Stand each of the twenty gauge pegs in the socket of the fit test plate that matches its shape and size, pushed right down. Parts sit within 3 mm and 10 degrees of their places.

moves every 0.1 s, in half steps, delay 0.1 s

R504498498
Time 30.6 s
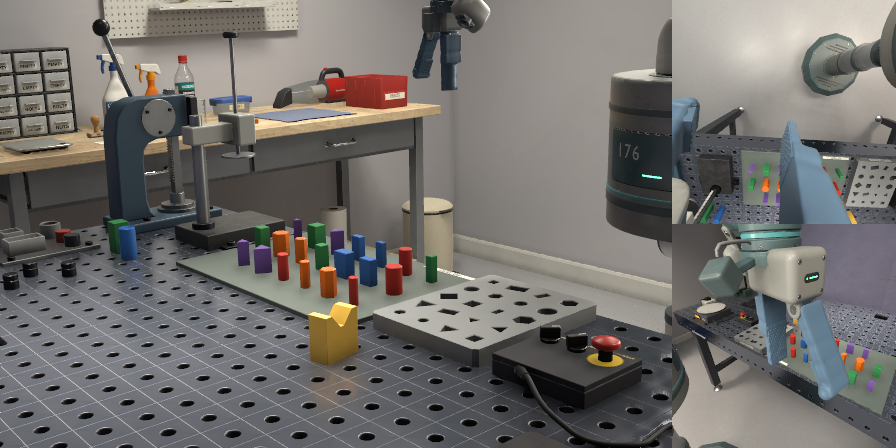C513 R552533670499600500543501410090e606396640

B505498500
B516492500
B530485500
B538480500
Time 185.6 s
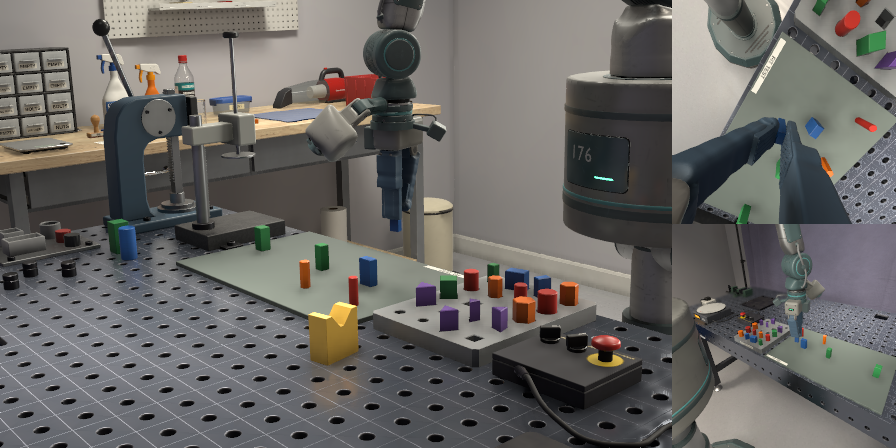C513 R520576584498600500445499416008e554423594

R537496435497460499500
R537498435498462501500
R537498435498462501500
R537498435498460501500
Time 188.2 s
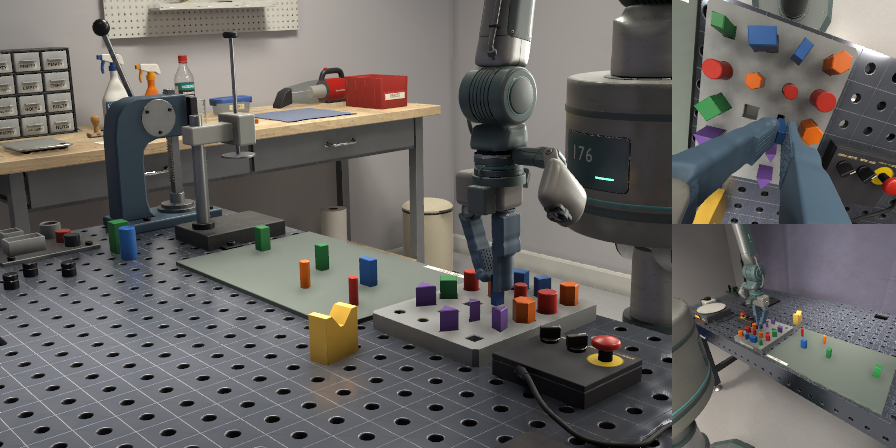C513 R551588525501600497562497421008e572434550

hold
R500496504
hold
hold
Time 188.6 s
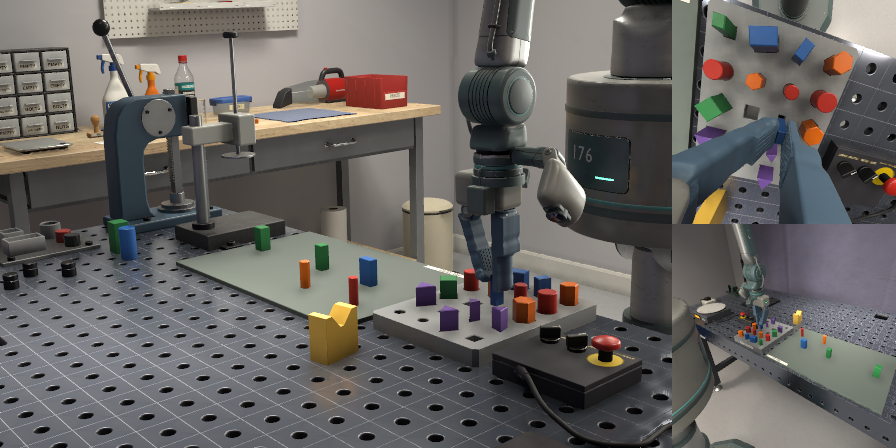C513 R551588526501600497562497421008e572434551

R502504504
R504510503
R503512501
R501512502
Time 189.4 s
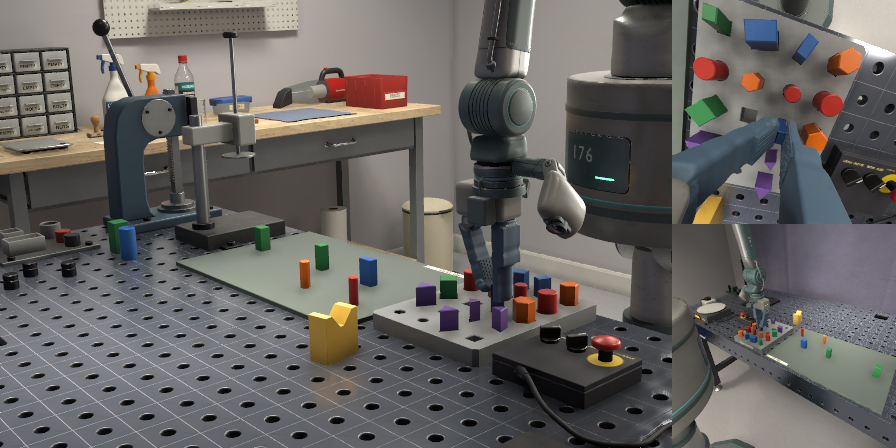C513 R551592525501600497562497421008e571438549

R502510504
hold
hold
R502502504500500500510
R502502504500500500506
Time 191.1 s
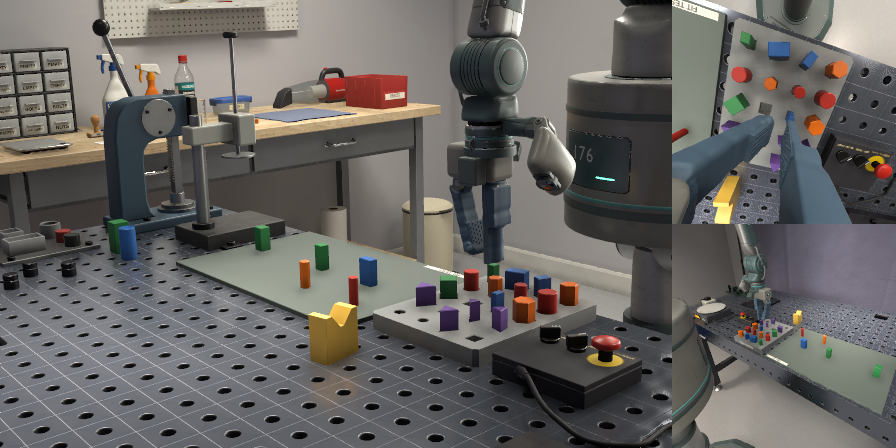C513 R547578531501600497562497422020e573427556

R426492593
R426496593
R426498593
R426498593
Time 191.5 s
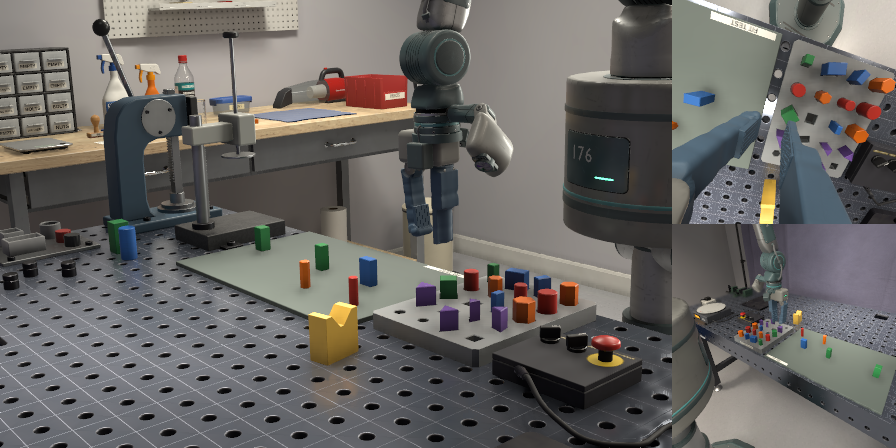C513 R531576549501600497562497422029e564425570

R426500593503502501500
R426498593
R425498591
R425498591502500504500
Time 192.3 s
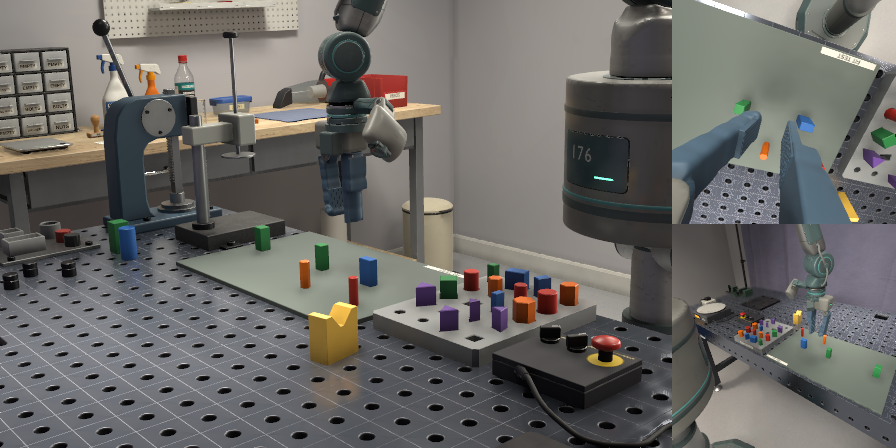C513 R500576587500600498561498421029e549430596

R427498590
R427498590
R425496591502500504500
R426498589
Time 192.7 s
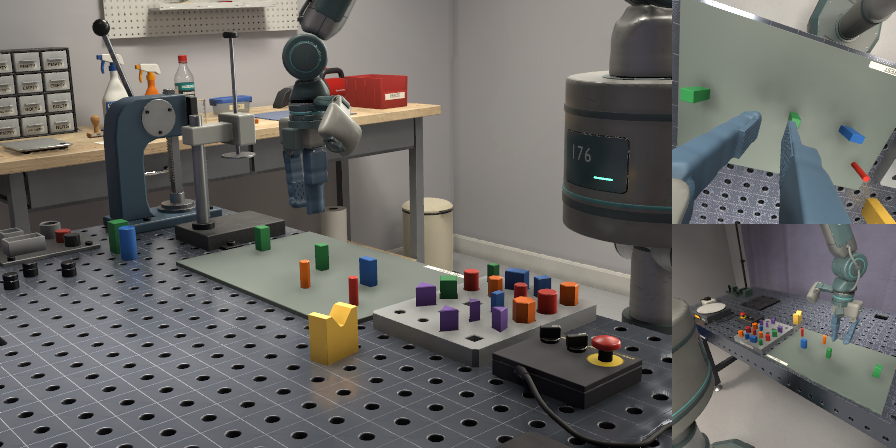C513 R484576605501600498561498421029e544436609

R426500589
R429506587
R436514577
R450526561504502503500
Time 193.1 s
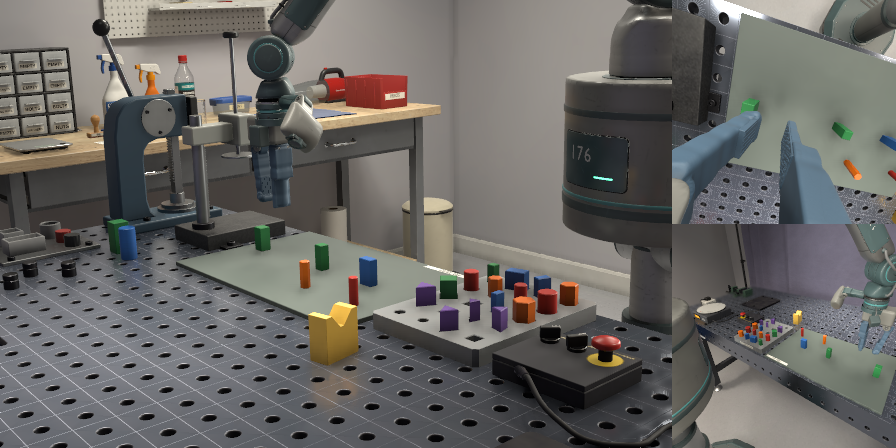C513 R469577624500600499561499421029e539446619

R468532538
R487530518
R498518505
R503508501
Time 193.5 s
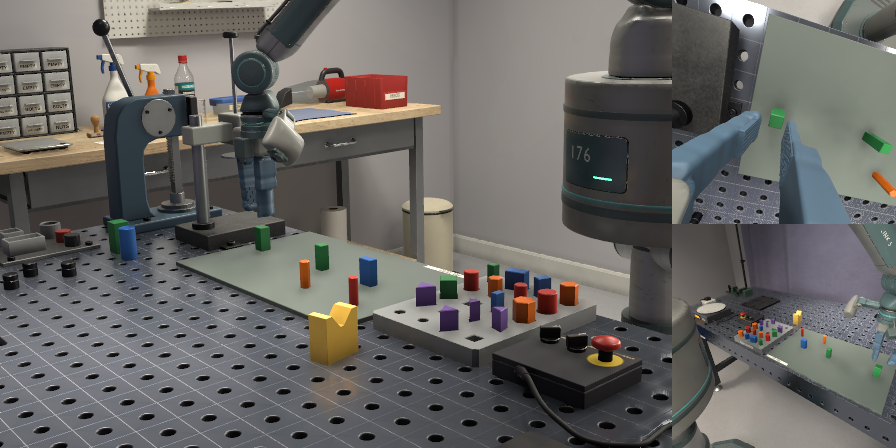C513 R463584631500600500560500420029e536457624

hold
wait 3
R503496496
R504496496
R506496495
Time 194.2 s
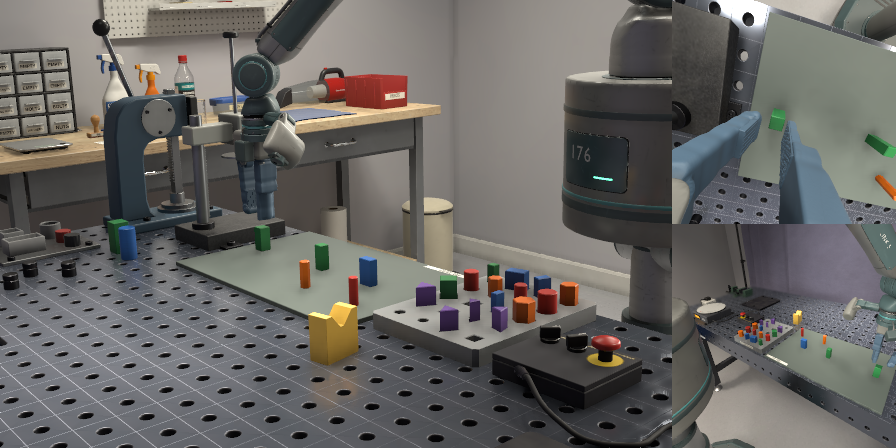C513 R463585631499600500560501420029e536458624

hold
hold
R502496499
hold
R502502499500498500500
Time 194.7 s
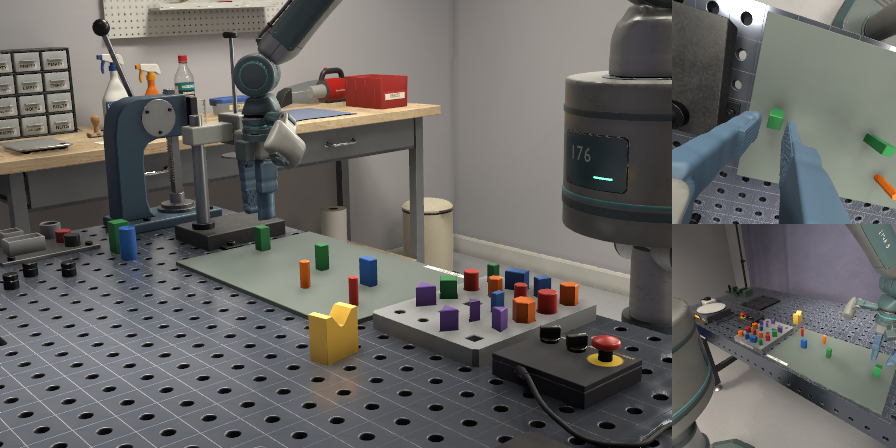C513 R463584630499600500560501420029e536458624

R502512499
R503524501500498500500
R503534501
R504534498
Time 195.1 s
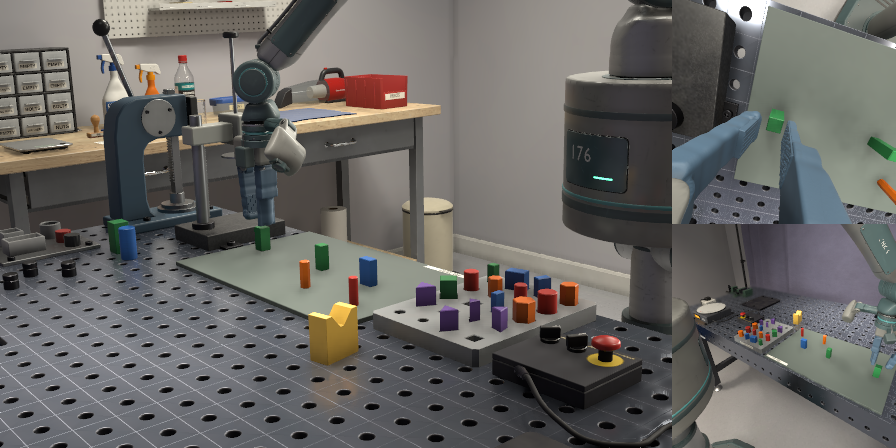C513 R463588631499600500561501421029e535460624

R504526498
R502516499
R499506503
R500502504
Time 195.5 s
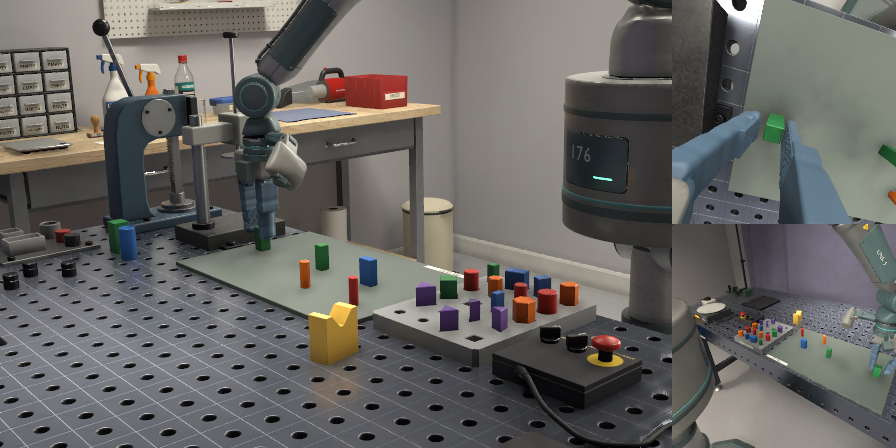C513 R463594631499600500561501421029e534465624

hold
hold
R504496498500500500470
hold
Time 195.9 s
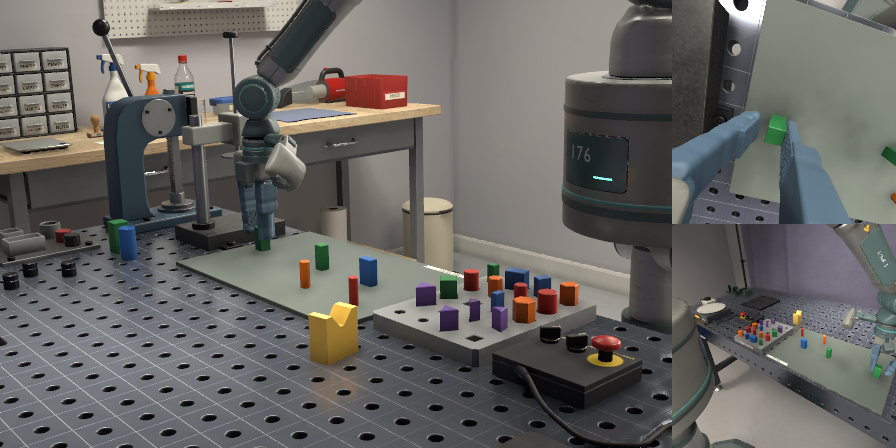C513 R462594631499600500561501421029e534466625

hold
hold
R502494499
R502482499
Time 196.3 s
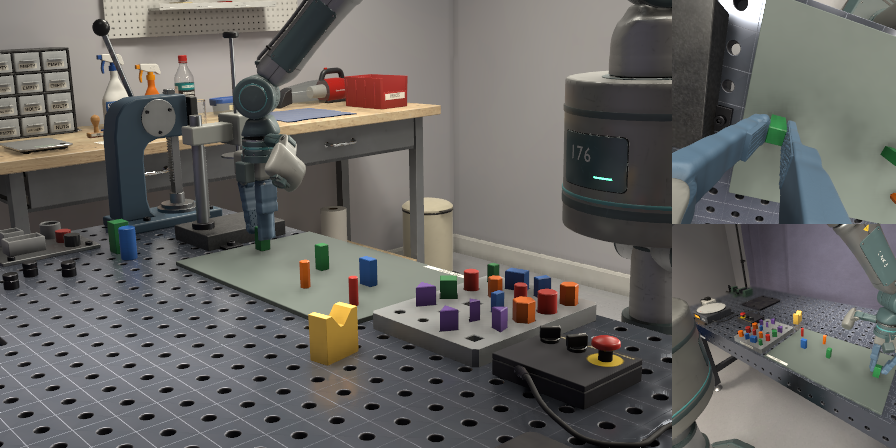C513 R462594631499600500561500421019e534466625

R502468499
R504452498
R505440497500498500500
R521432479500488500500
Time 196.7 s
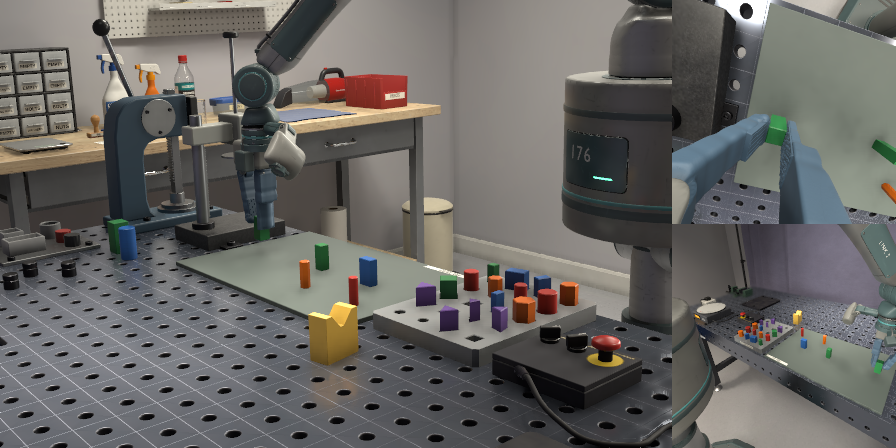C513 R462587631499600500561501421019e535462625

R539430458500474500500
R561448434499466498500
R572470421499462498500
R578490414499460498500
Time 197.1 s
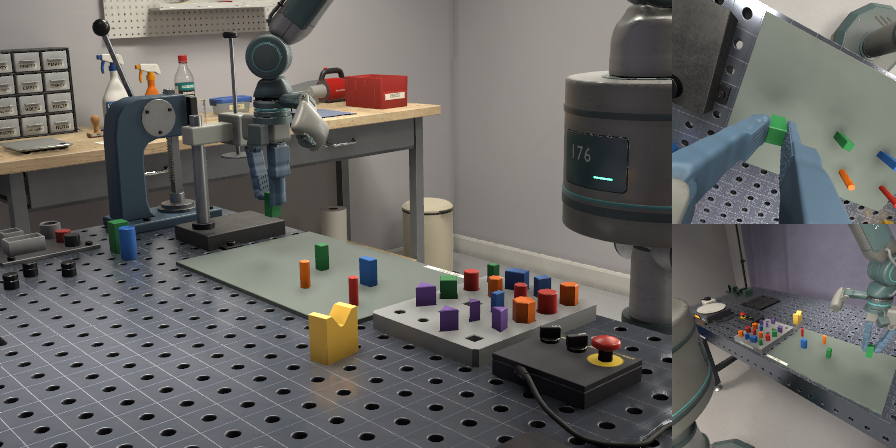C513 R471576622499600500575501433019e539446620

R576494415499460498500
R576496415498460496500
R576496415499460498500
R578498414499460498500
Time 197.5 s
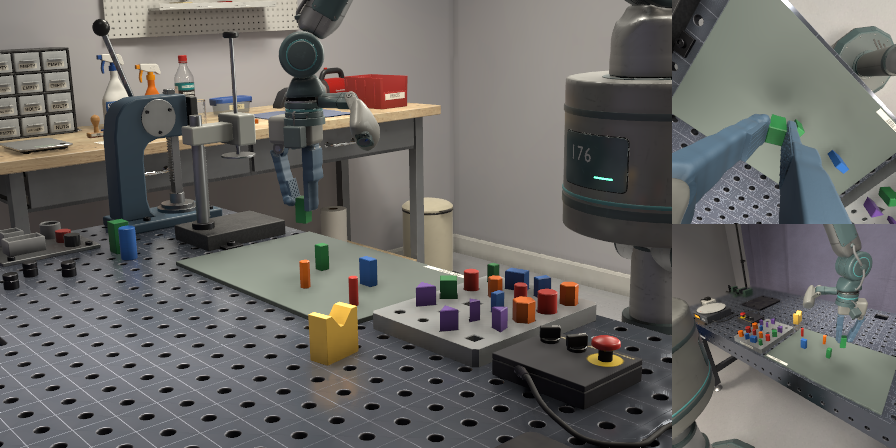C513 R486576604500600499590500457019e544437610

R579498416499460498500
R579496416499460498500
R579496416499460498500
R576496415499460498500
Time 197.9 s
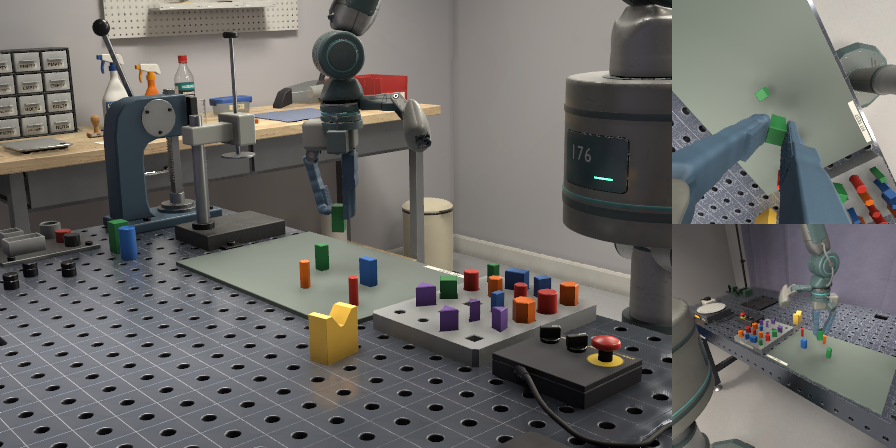C513 R501576587500600499599500485019e548430599

R576498415501460497500
R576498415499460498500
R576498415499462498500
R577496417499462498500
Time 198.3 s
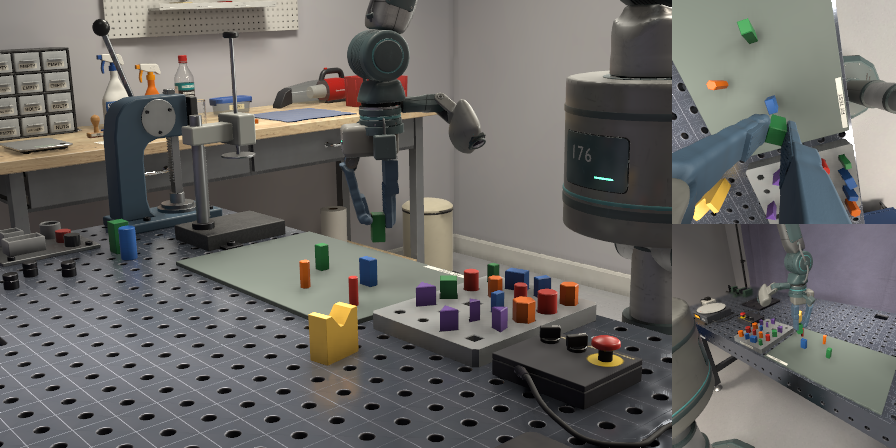C513 R516576570501600500599499513019e554427586

R576496415499460498500
R576498415499460498500
R574500416499460498500
R574508420499460498500
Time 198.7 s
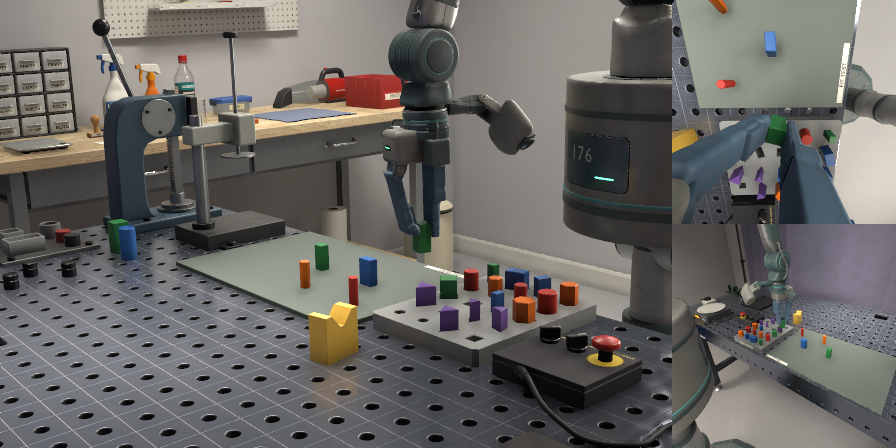C513 R531576552501600501592499540019e562424573

R572518424499462498500
R554536442499472498500
R533548463499482498500
R515548486
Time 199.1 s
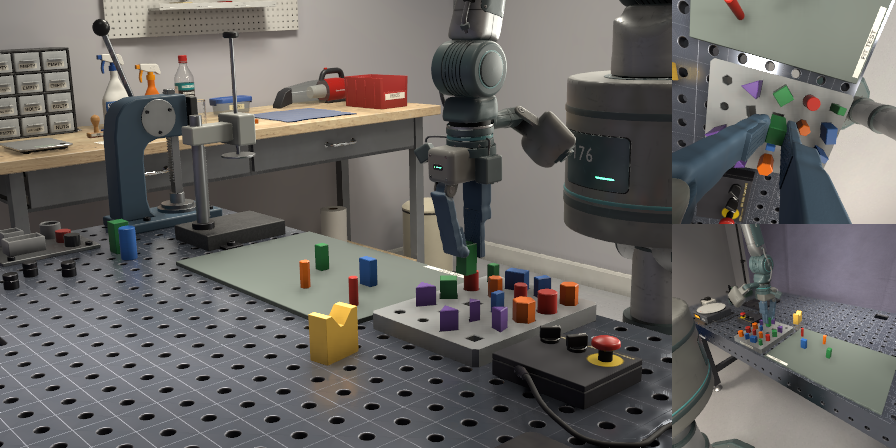C513 R544581538501600502580498560019e569427560

R506534499
R501516502498500501500
hold
hold
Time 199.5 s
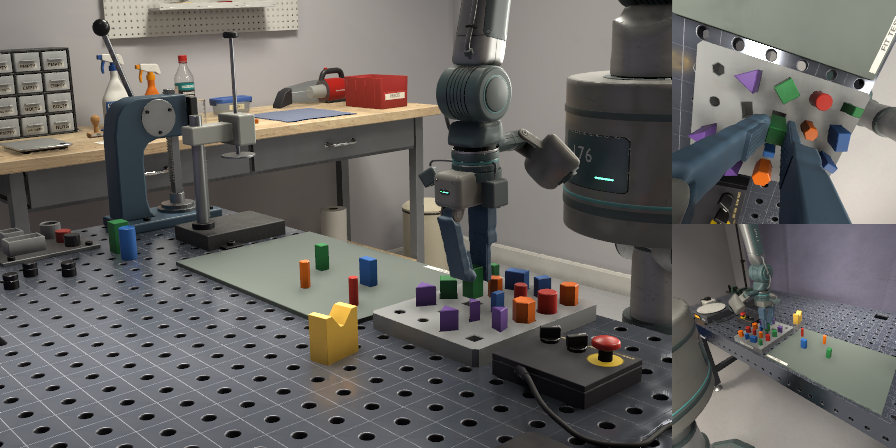C513 R545588537502600501578498562019e567433556

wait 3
R498498505
R499498507
hold
hold
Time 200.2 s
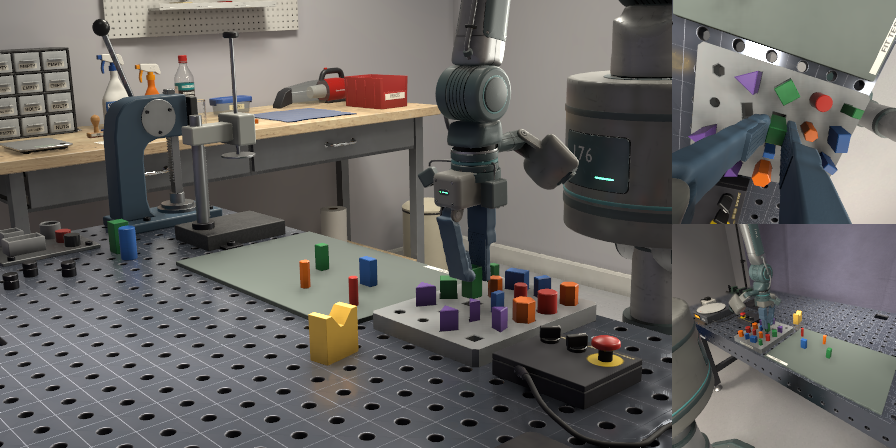C513 R545588537502600501578498562019e567434557

hold
R501504502
R501510502
R501514502
R501512502499500503500
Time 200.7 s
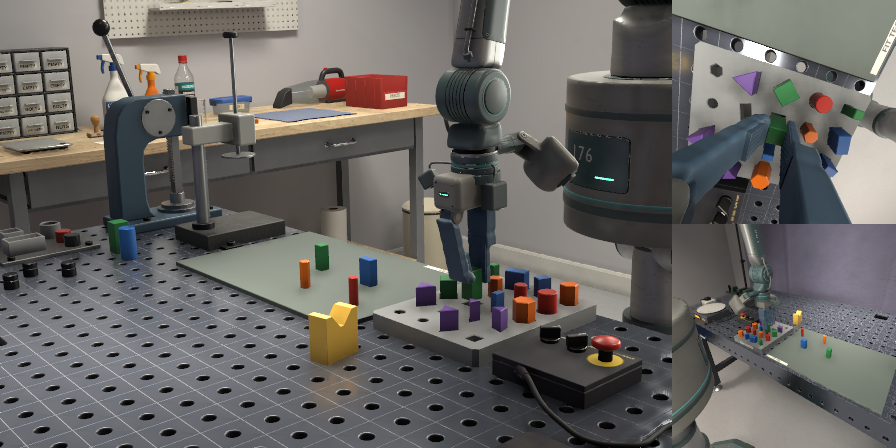C513 R545589537502600501578498562019e566435556

R502514504
R502516504
R502522504
R502528504
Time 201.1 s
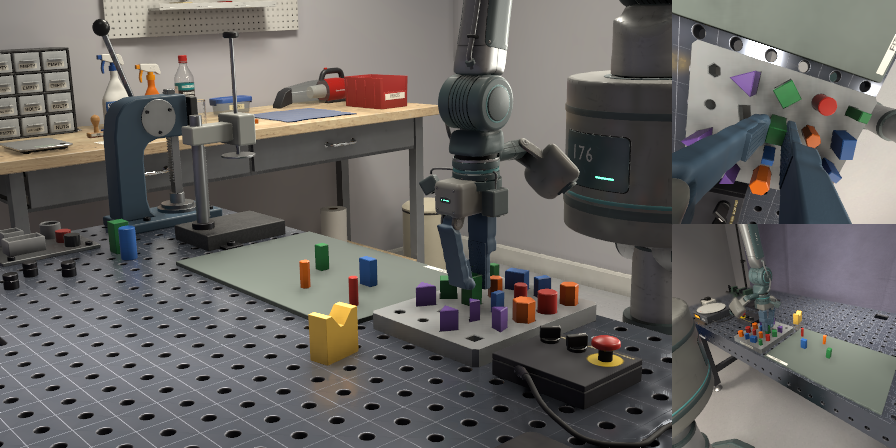C513 R545591537500600500578499562019e566436556

R502530504
hold
hold
hold
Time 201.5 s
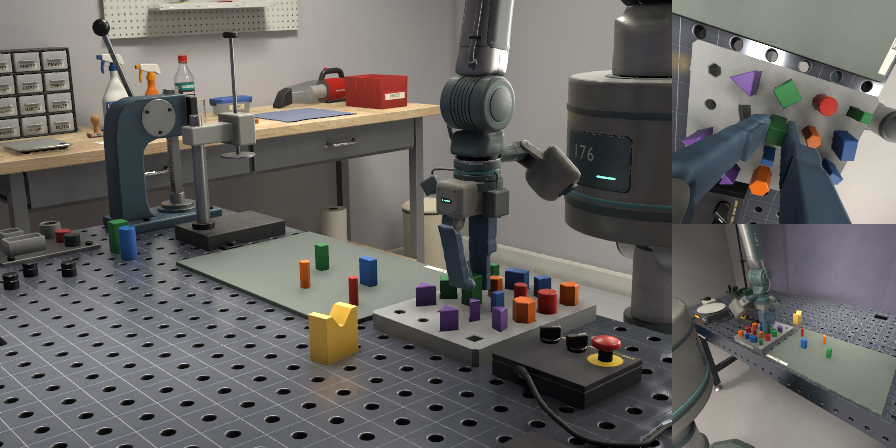C513 R545592537500600500578500562019e565439555

hold
R502500504500500500510
R502500504500500500506
hold
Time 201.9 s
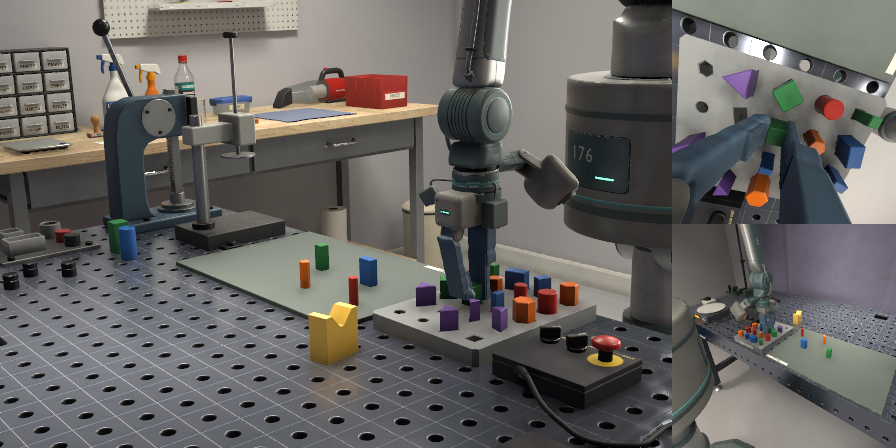C513 R545595537501600501578499562019e565440555

hold
hold
R501494502
R501492502
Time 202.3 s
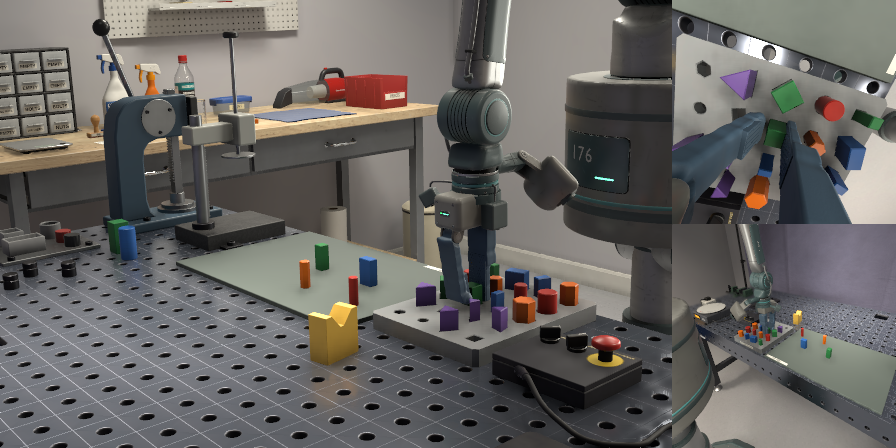C513 R545595537501600501578498562025e565440555

R502490504
R504480504
R504466503
R502450504
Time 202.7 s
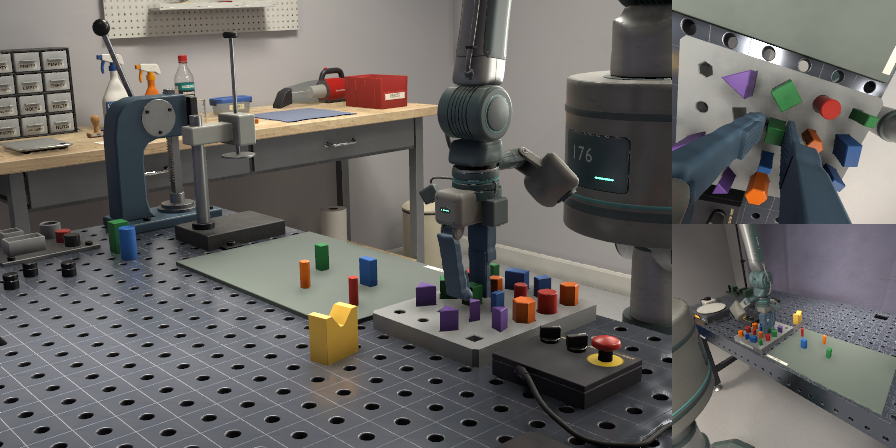C513 R545594537501600501578498562025e565438555

R501436502
R487434518
R463442543
R440460568
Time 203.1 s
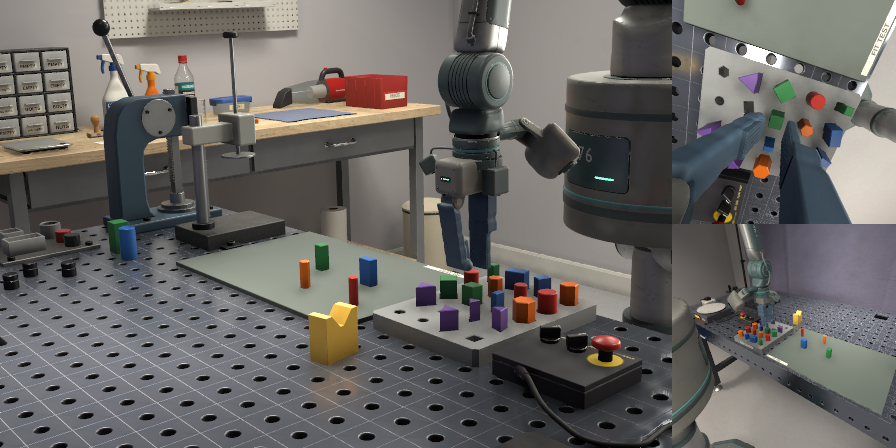C513 R544582538501600501578499562025e569428559

R427478581498502501500
R422490586
R423496588499500503500
R423500588
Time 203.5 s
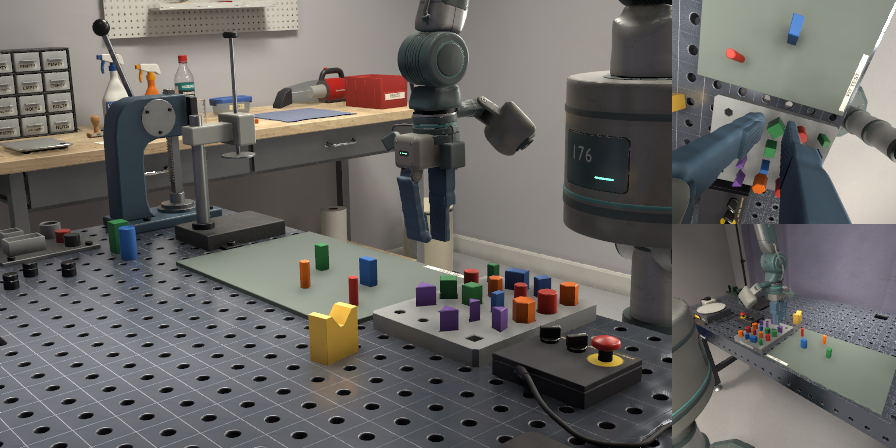C513 R530577553501600500579499562025e562425572

R424506585
R430514575501500502500
R445526561
R465532542
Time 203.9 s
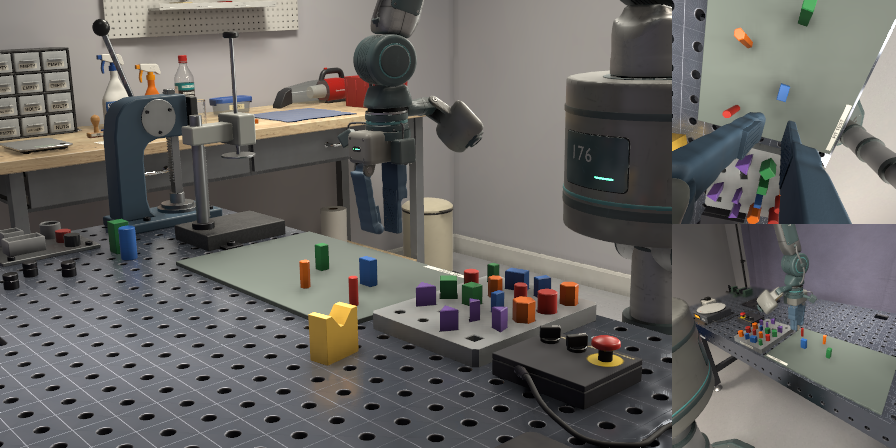C513 R515578570500600499578500562025e554428585

R482532522
R495522507
hold
R502500499499500503500
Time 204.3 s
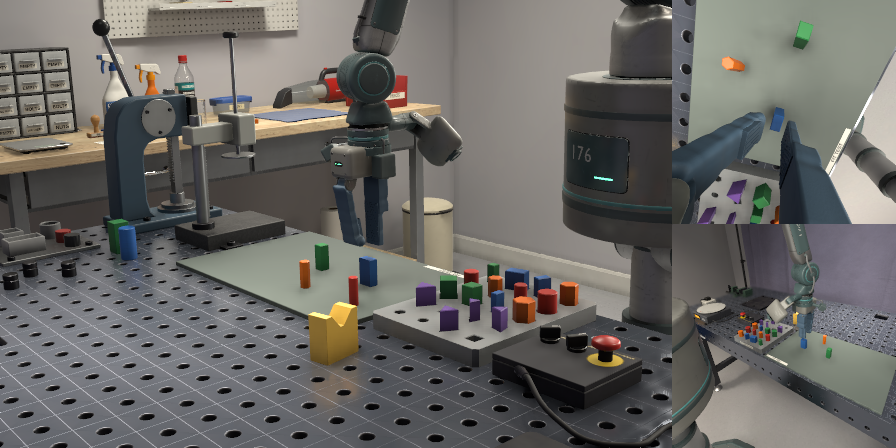C513 R509585576500600500578500562025e549434589

hold
hold
hold
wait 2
R504496498
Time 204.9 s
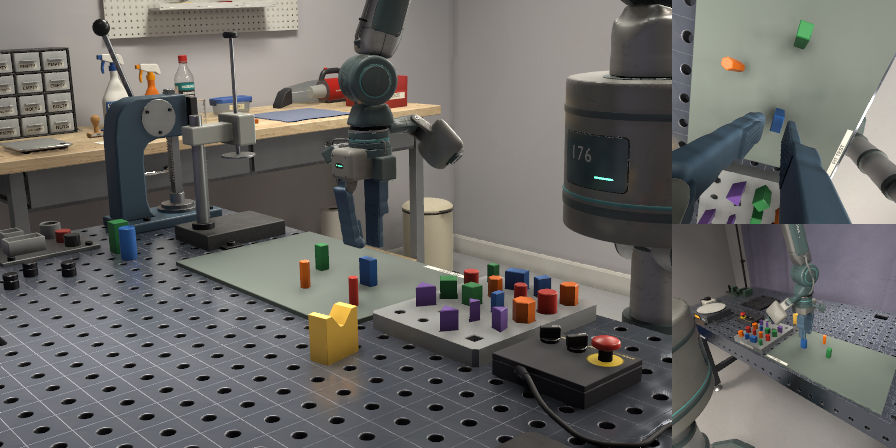C513 R509585576499600499578501562025e549434589

hold
hold
hold
R503510501
R503522501
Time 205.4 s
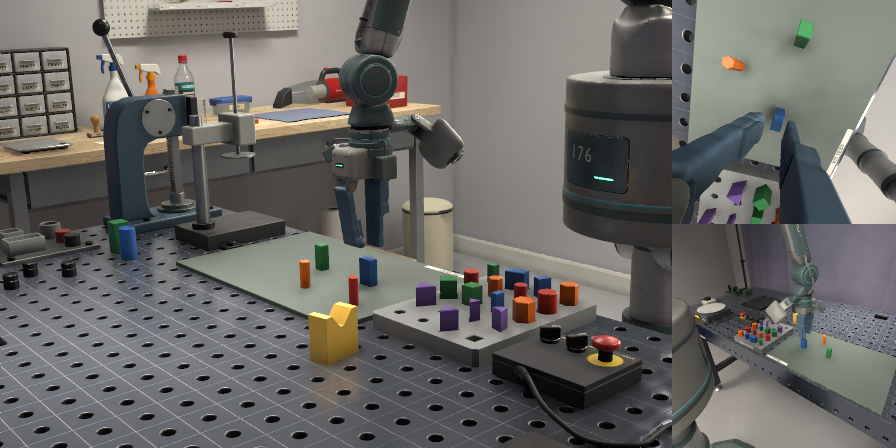C513 R510585576499600499578501562025e549434588

R504534500500498500500
R503536501
R503530501
R502522499
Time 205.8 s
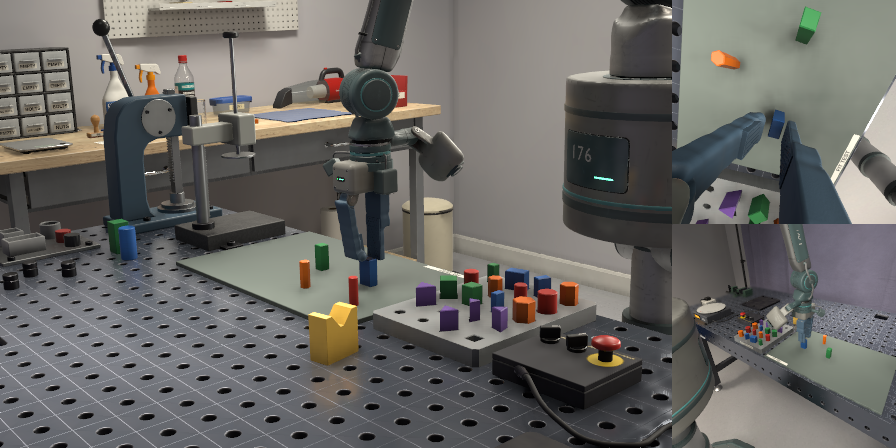C513 R510591576499600499578501563025e546439588

R501510497
R498504496
hold
hold
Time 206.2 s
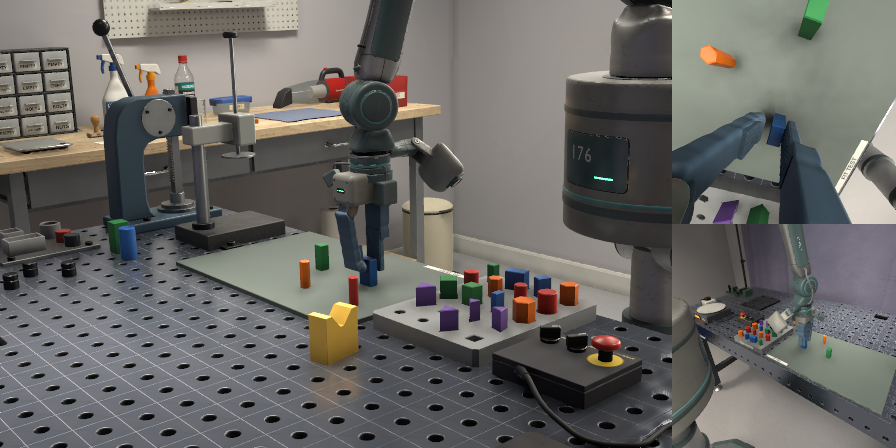C513 R509594575499600499578501563025e545442587

hold
R503498501500500500475
hold
hold
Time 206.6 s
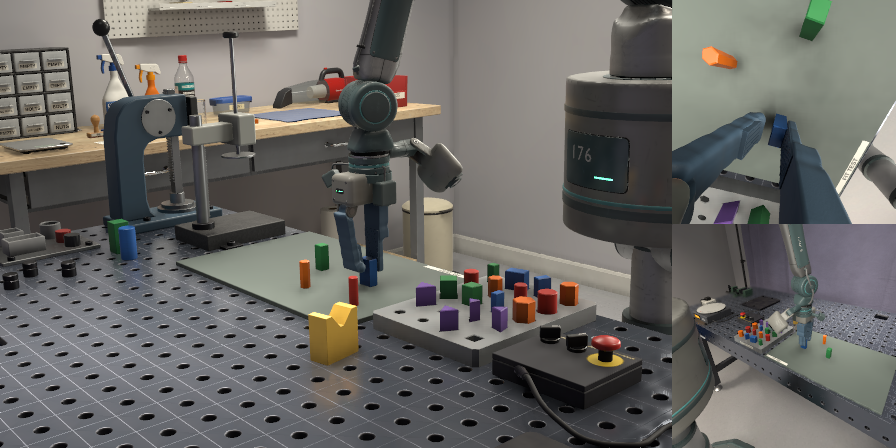C513 R509594575499600499578501563025e545442587

hold
hold
hold
R502488499
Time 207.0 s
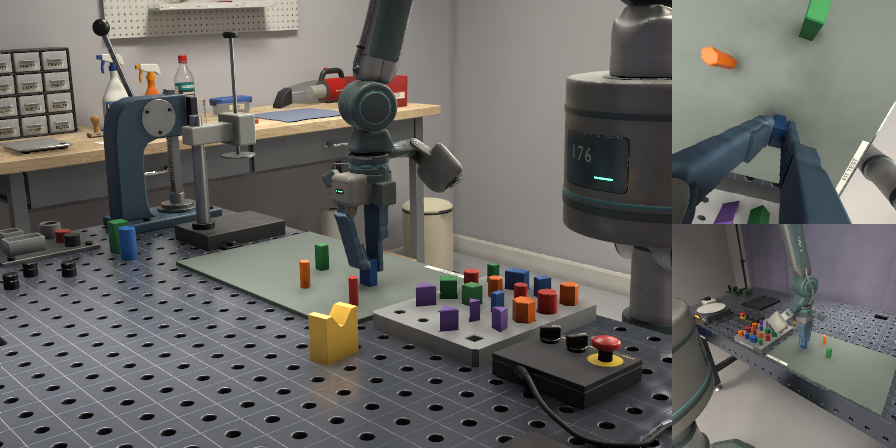C513 R509595575499600499578501563014e545443587

R502474499
R502456499
R503444501
R509434487500498500500
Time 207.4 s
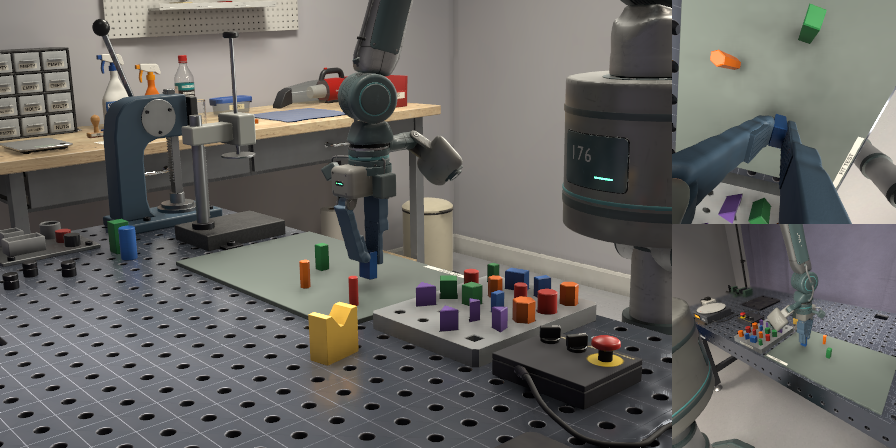C513 R509589575499600499578501563014e548436588

R522430464502494499500
R536442437502488499500
R546464419502486499500
R553484409501486497500
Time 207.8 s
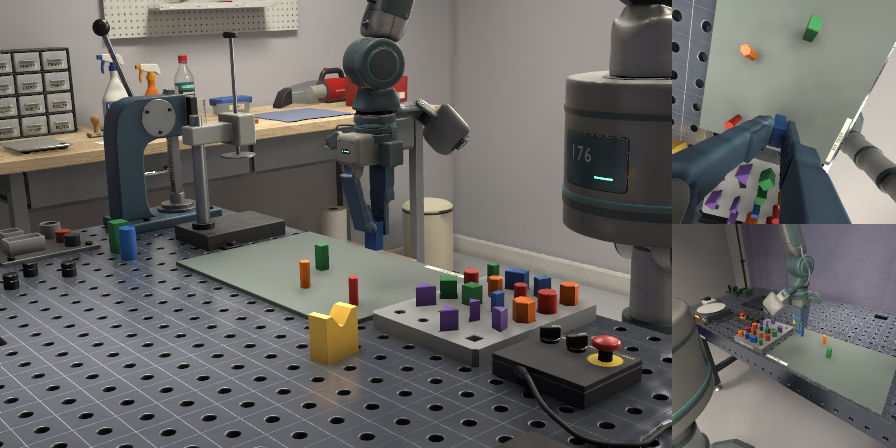C513 R513577569499600500575501566014e554428584

R555494405501486497500
R555498405499484498500
R556500407499484498500
R553506409499486498500
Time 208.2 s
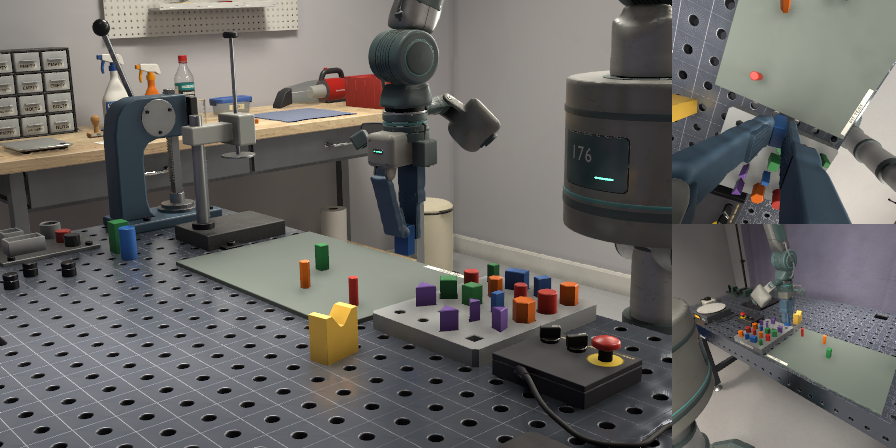C513 R523576550500600501568499573014e561427572

R550516412501486497500
R539530431500488500500
R527544455
R515548481497498499500
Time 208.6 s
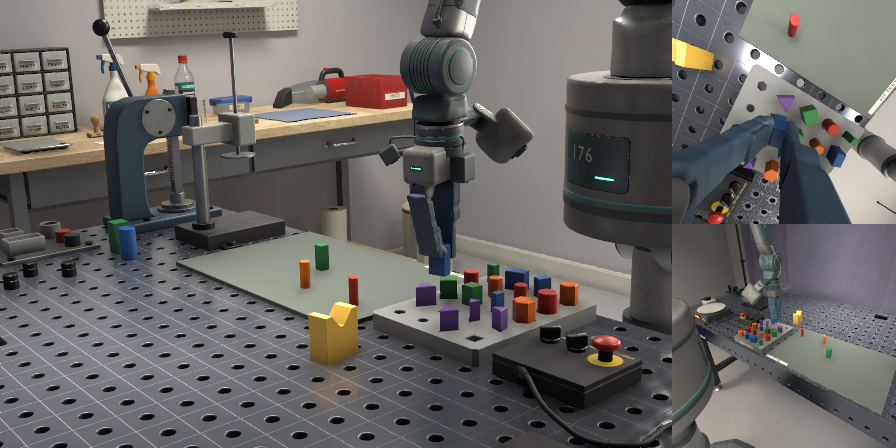C513 R533579532501600503560497580014e567431559

R504538496
R501522502
hold
hold
